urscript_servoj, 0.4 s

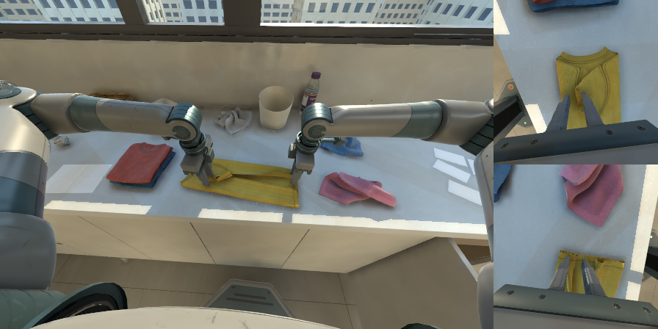R joints 95 35 -100 120 84 -82 0, 534 -130 26, 10 -1 -99, -99 8 -10, 30. L joints 94 45 -98 131 83 -83 -9, 486 187 35, 10 -1 -99, 99 -7 10, 30. Torso joints 663. Base. Head 6 47. Camera 135 8 517, 67 7 -74, 10 -99 0
servoj([1.6529, 0.6067, -1.7413, 2.0923, 1.4586, -1.4277, 0.0034]) # right
rq_move(195) # right
servoj([1.6412, 0.7903, -1.7030, 2.2787, 1.4484, -1.4566, -0.1490]) # left
rq_move(196) # left
set_torso([0.663])
set_base([0.000, 0.000, 0.0000])
set_head([0.1017, 0.8287])

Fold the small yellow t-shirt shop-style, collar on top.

servoj([1.6426, 0.6063, -1.7302, 2.0881, 1.5366, -1.4372, -0.0118]) # right
rq_move(189) # right
servoj([1.6461, 0.7706, -1.7117, 2.2792, 1.5364, -1.4624, -0.1390]) # left
rq_move(190) # left
set_torso([0.664])
